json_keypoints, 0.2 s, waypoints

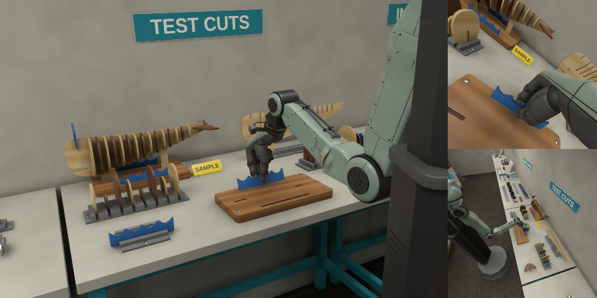R 545 260 849, -10 -4 -99, 89 44 -11, 1, tips 19 45 148, 30 65 150, 8 65 150, -14 51 68. Base. Camera -574 341 1307, 95 2 -31, 1 -100 -5
{"arm": {"points": [557.1, 264.6, 968.6, 536.0, 255.3, 850.3, 554.3, 264.4, 848.2], "thumb": [19.4, 45.2, 147.8], "index": [30.5, 65.0, 150.3], "middle": [7.6, 64.7, 150.4], "ring": [-13.7, 51.4, 67.7]}, "base": [0.0, 0.0, 0.000]}

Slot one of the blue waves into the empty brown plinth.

{"arm": {"points": [540.1, 257.1, 966.1, 532.1, 253.6, 846.0, 550.0, 262.5, 846.2], "thumb": [21.5, 61.3, 142.2], "index": [28.5, 55.6, 146.8], "middle": [7.4, 56.3, 145.6], "ring": [-13.6, 50.6, 68.2]}}
